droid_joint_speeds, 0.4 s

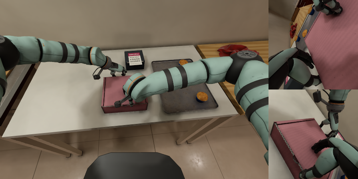R joints 81 32 -86 114 70 -89 114, 401 25 91, -8 -3 -100, 94 34 -8, 62, tips 13 4 105, 20 80 105, 5 77 105. L joints 91 42 -111 76 -49 23 109, 571 88 63, 23 4 -97, -16 99 0, 30, tips 13 -18 104, 18 -61 106, 3 -60 105. Torso joints 302. Base. Head 0 50. Camera 105 0 572, 59 0 -81, 0 -100 0

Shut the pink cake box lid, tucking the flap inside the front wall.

[0.07, 0.05, 0.05, 0.06, 0.11, -0.04, 0.00, 0.10, 0.000, -0.005, 0.000, -0.001, -0.003, 0.004, 0.000, 0.010, 0.002, 0.08, 0.04, -0.02, 0.05, 0.00, 0.03, 0.03, 0.58, 0.001, 0.005, 0.000, 0.000, -0.005, -0.003, 0.001, -0.005, -0.001, 0.000, 0.000, 0.000, 0.000, 0.00, 0.00]
